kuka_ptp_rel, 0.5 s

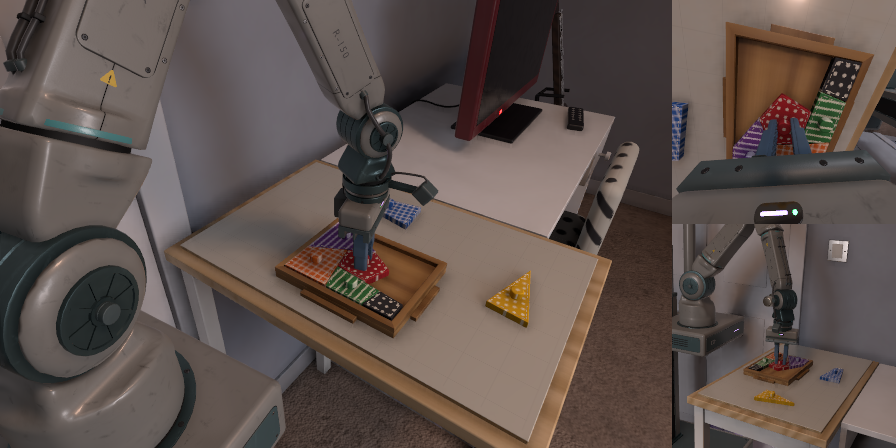R joints -5 33 -20 125 25 26 47, 456 -79 45, 0 0 -100, -99 -16 0, 18. Torso joints 482. Camera -45 -314 501, 71 40 -58, 49 -87 0

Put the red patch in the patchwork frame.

PTP_REL {A1 0.75, A2 -0.07, A3 0.53, A4 0.00, A5 0.40, A6 0.08, A7 -0.66}
GRIP(31.2)
